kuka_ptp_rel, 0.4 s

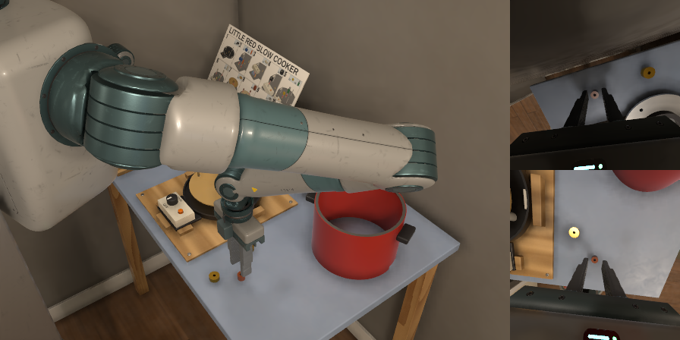R joints 66 38 -124 127 -138 68 -55, 329 -184 52, 0 0 -100, -33 -94 0, 33. L joints 37 45 -50 69 58 -76 78, 603 465 17, 0 1 -100, 89 -46 0, 33. Torso joints 886. Base. Camera -251 -665 961, 62 46 -64, 58 -81 -2

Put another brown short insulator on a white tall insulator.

L: PTP_REL {A1 0.07, A2 -0.12, A3 -0.02, A4 -0.15, A5 0.05, A6 -0.11, A7 -0.04}
L: GRIP(0.3)
